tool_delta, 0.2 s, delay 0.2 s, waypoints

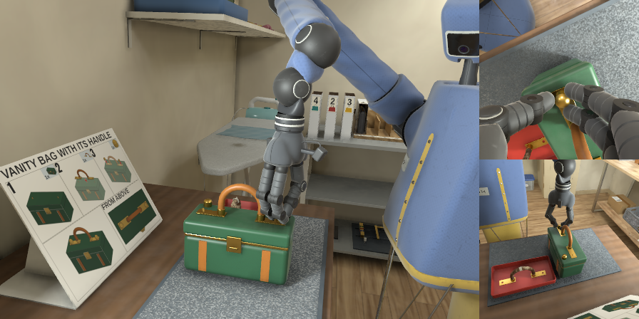R 108 333 790, 0 100 -1, -66 0 -75, 11, tips 0 -17 176, 15 16 178, -15 16 178. Camera 496, 1 27 96, 100 -5 0

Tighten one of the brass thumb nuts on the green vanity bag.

R498500500500500440507t500496500i500504500m500503500
